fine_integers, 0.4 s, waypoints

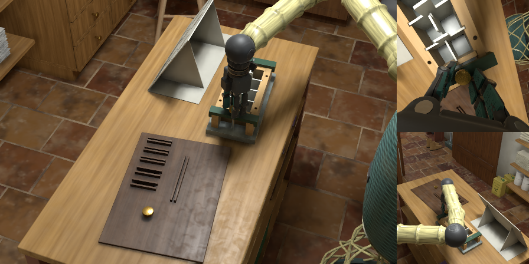R 635 -174 120, 0 0 -100, -73 68 0, 40. Camera 345 1178 1415, 20 -67 -72, -95 -31 2
63541,-17447,11995,-12500,28789,-21,4011

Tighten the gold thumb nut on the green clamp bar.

63503,-17305,11981,-12387,28766,38,4012
